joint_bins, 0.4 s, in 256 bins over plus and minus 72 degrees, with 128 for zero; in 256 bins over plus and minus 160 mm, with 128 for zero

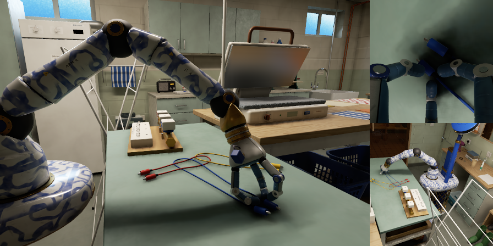R joints -9 49 -33 87 -7 33 -113, 617 -248 10, 16 -51 -84, -26 80 -54, 23, tips 0 -20 133, 17 10 132, -16 10 133. Torso joints 493. Base. Camera 302 -601 298, 32 92 -23, 94 -33 -1

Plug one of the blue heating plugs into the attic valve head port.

129 129 128 128 128 127 128 17 128 131 128 124 125 128 133 126 128 128 128 128 128
